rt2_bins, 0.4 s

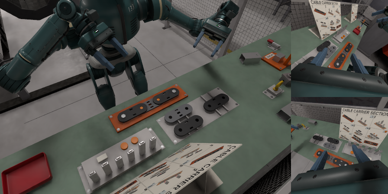R 394 -141 359, 68 39 -62, 54 -84 5, 78. L 434 240 283, 30 -83 -48, -89 -43 18, 74. Base. Camera 861 -312 746, -55 33 -77, 52 85 -1

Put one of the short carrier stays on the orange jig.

0 178 134 80 121 158 91 162 138 150 99 180 138 118 93 128 128 128
